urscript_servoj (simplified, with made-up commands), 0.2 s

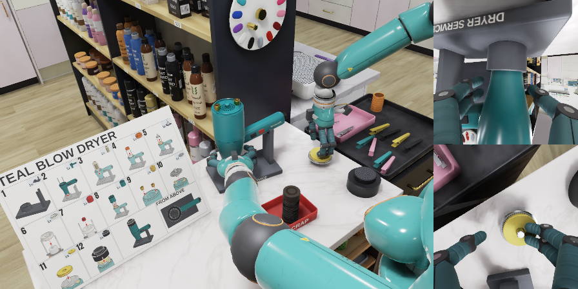R joints 77 98 -98 103 -83 54 73, 369 -493 40, 2 0 -100, -58 81 -1, 60, tips 0 -40 138, 12 38 138, -12 38 139. L joints 91 -3 -103 43 -40 -10 52, 571 -312 84, 50 -80 -34, 85 53 1, 74, tips 0 46 145, 12 -45 147, -12 -45 147. Torso joints 477. Base. Camera 197 410 735, 40 -69 -60, -89 -45 -8
right: servoj([1.3480, 1.7076, -1.7125, 1.8000, -1.4572, 0.9450, 1.2802])
right: rq_move(133)
right: set_thumb([0.000, -0.040, 0.138])
right: set_index([0.012, 0.038, 0.138])
right: set_middle([-0.012, 0.038, 0.139])
left: servoj([1.5961, -0.0606, -1.7972, 0.7561, -0.6928, -0.1767, 0.9048])
left: rq_move(105)
left: set_thumb([0.000, 0.046, 0.145])
left: set_index([0.012, -0.045, 0.147])
left: set_middle([-0.012, -0.045, 0.147])
set_torso([0.477])
set_base([0.000, 0.000, 0.0000])

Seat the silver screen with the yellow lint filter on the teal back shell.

right: servoj([1.3590, 1.7226, -1.7033, 1.8181, -1.4575, 0.9632, 1.2873])
right: rq_move(132)
right: set_index([0.012, 0.038, 0.139])
left: rq_move(104)
left: set_thumb([0.000, 0.047, 0.145])
